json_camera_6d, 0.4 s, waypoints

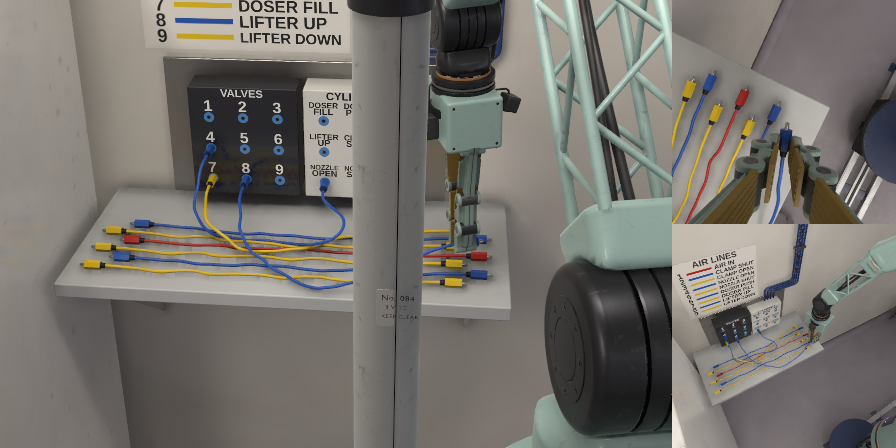R 193 15 1568, 6 88 48, 19 46 -87, 13. Camera 856, -1 -88 -48
{"arm": {"position": [0.193, 0.015, 1.568], "rotation": [0.981, -0.139, 0.137, 0.187, 0.462, -0.867], "gripper": 0.013}}

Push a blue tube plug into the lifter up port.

{"arm": {"position": [0.160, -0.044, 1.587], "rotation": [0.836, -0.311, 0.452, 0.546, 0.388, -0.742], "gripper": 0.000}}
